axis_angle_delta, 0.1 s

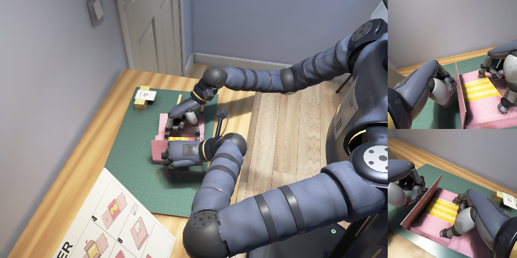R 551 -2 44, -12 41 -91, 96 28 0, 59, tips 17 -5 124, 15 94 127, 6 43 74, -10 40 66, -22 39 60. L 544 90 62, 45 -22 -86, -85 -40 -35, 0, tips 21 -44 80, 17 -48 125, 6 -44 75, -10 -40 66, -23 -38 60. Base. Camera 269 675 872, 22 -64 -73, -95 -32 -1

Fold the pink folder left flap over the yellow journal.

right position: 0.0 0.0 -0.4; rotation: -0.37 -0.12 -0.92 0.2; gripper: 5.7; thumb: -0.1 0.1 0.1; index: 0.0 -0.1 0.0; middle: 0.0 0.0 0.1; ring: 0.0 0.0 0.0; little: 0.0 0.0 0.0
left position: 0.3 -1.0 -0.3; rotation: 0.50 0.05 -0.86 2.4; thumb: 0.0 0.0 0.0; index: 0.0 0.0 0.0; middle: 0.0 0.0 0.0; ring: 0.0 0.0 0.0; little: 0.0 0.0 0.0
base: 0.0 0.0 0.0
